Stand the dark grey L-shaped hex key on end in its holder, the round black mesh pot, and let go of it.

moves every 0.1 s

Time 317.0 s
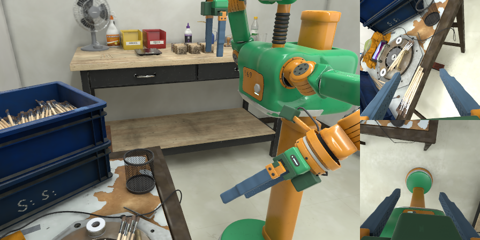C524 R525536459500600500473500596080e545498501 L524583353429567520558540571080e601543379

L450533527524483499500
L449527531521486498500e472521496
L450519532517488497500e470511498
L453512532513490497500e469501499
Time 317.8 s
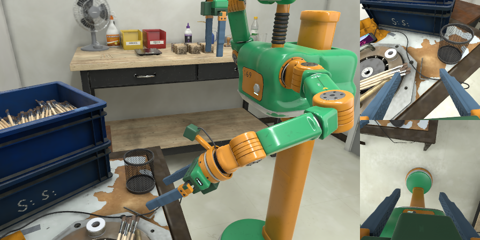C524 R525536459500600500473500596080e546498500 L486598375426562525531500595080e577549378

Re499500499 L477493512501493499500e480488505
L481492508500494499500e483487506
L485491505499495500500e487489505
L489492502499495501500e490490504
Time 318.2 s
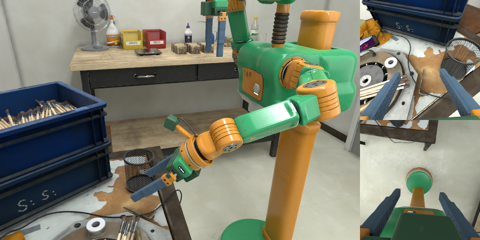C524 R525536459500600500473500596080e546498500 L477595378425563519523498597080e570544380

L492493501499496501500
L495494501
L498497501499499500500
hold
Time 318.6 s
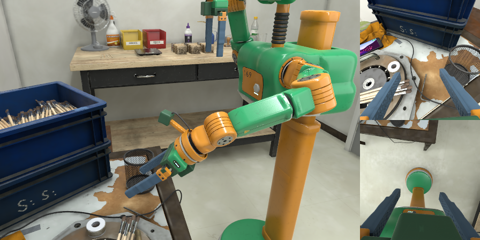C524 R525536459500600500473500596080e546498500 L474593378424563515519499598080e568541381

hold
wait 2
L501499502
L502498503
hold
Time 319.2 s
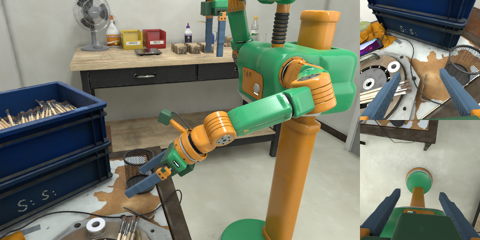C524 R525536459500600500473500596080e546498500 L474593378424563515519500598080e568541381

hold
hold
L498505504500500500460
L495511506500500500460
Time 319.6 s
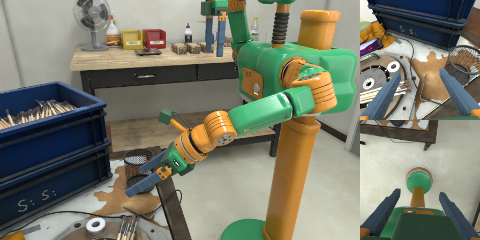C524 R525536459500600500473500596080e546498500 L474593379424563515519500598072e567541381

L490519509499500501460
L486525511499499501463
L485528511
L487527510500500500500
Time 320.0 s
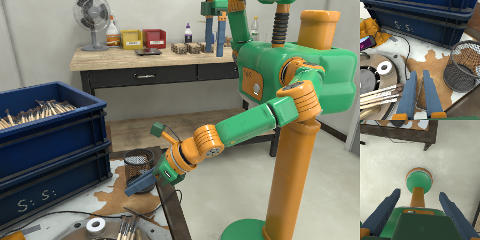C524 R525536459500600500473500596080e546498500 L469603382424563514519500598013e561547384

L491525507e488526509
L495522505
L498516504
L499509503
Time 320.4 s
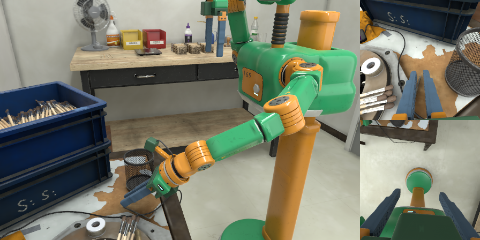C524 R525536459500600500473500596080e546498500 L465613384424563515519500598013e557555387

L499504502
hold
hold
hold
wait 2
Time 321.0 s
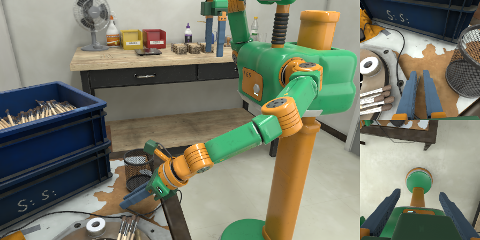C524 R525536459500600500473500596080e546498500 L465614384424563515519500598013e556557388

L502501501
L502503500
L501504500
L501504501
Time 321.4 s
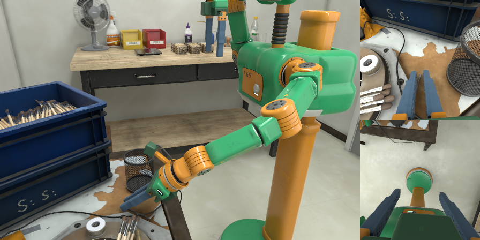C524 R525536459500600500473500596080e546498500 L465615384424563515519500598013e556558388

L501505502
L501505502
L501499501
hold
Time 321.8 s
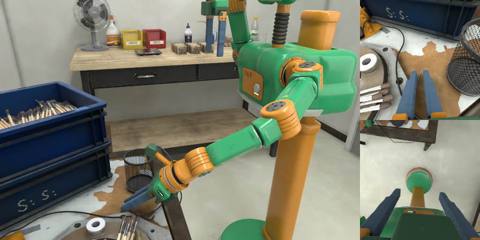C524 R525536459500600500473500596080e545499500 L465616384423563514519500598013e556559388

hold
L501499502
hold
hold
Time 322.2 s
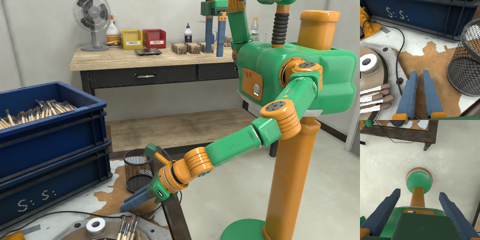C524 R525536459500600500473500596080e546498500 L465616384424563514519500598013e556558388

L501499501500501500487
hold
L501499502
hold
hold
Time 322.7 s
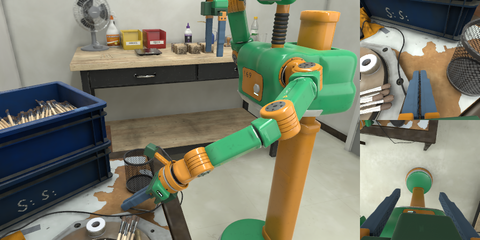C524 R525536459500600500473500596080e546498500 L465616384424563515520500598002e556559388

L499499504
L496499506
L492498510
L490498511
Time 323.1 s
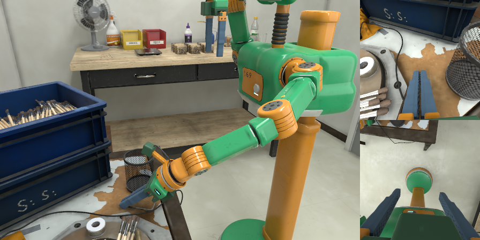C524 R525536459500600500473500596080e546498500 L464616385424563515520500598002e554559390

L491499511
L495499508
L499499504
hold
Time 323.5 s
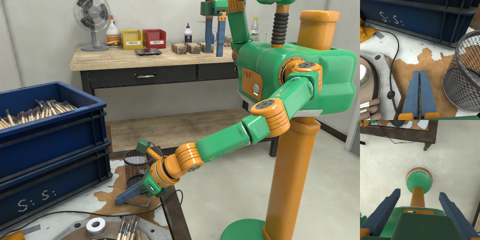C524 R525536459500600500473500596080e546498500 L460616388424563515520500598002e552559392

hold
hold
L501499502500500500515
hold
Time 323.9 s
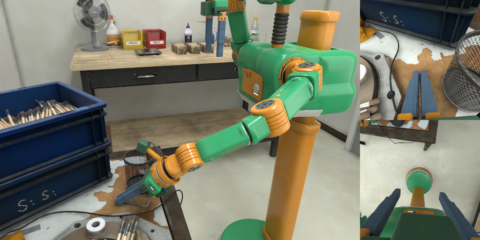C524 R525536459500600500473500596080e546498500 L460616388424563515520500598015e552559392

hold
L501499501
L502499501
L506499500
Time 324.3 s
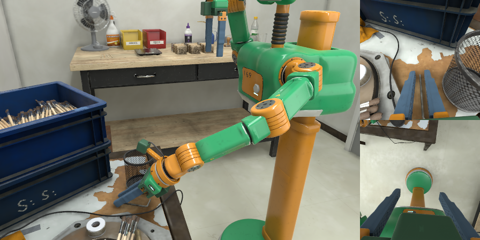C524 R525536459500600500473500596080e546498500 L460616388424563515520500598017e552559392

L512499499
L521498497
L529499496
L530500496
